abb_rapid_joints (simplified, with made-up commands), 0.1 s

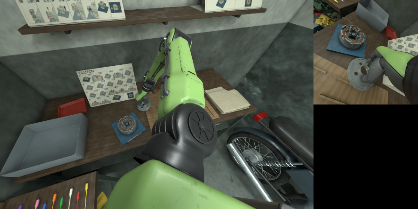R joints -62 110 86 21 75, 375 -483 105, -14 -11 -98, 78 61 -18, 20, tips 15 23 124, 15 71 125, 6 45 63, -10 43 56. Torso joints 837. Base. Head -66 52. Camera 80 -69 735, 25 -56 -79, -91 -41 0
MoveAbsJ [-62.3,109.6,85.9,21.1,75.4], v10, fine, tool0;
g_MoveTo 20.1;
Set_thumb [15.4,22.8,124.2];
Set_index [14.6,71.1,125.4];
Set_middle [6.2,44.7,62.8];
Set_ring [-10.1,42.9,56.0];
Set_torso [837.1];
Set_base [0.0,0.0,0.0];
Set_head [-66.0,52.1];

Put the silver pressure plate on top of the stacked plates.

MoveAbsJ [-62.8,109.7,86.6,19.5,75.3], v200, fine, tool0;
g_MoveTo 5.2;
Set_thumb [16.3,36.0,121.3];
Set_index [16.4,57.3,122.5];
Set_middle [6.2,44.7,62.7];
Set_ring [-10.1,42.9,55.9];
Set_torso [856.2];
Set_base [0.2,0.0,0.0];
